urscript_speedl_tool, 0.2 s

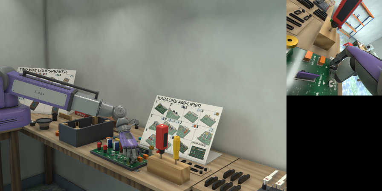R -37 610 1417, 1 100 0, 48 0 -88, 14, tips 15 32 121, 23 59 122, 6 63 122, -8 28 65, -17 31 57. Base. Camera 646, 1 21 98, 100 -3 0

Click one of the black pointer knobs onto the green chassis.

speedl(in_tool([0.000, 0.000, 0.000, 0.00, 0.00, 0.00]), a=5)
rq_move(255)
set_thumb([0.015, 0.010, -0.010])
set_index([0.000, 0.000, 0.000])
set_middle([-0.003, 0.006, 0.003])
set_ring([0.000, 0.000, 0.000])
set_little([0.000, 0.000, 0.000])
set_base([0.000, 0.000, 0.00])
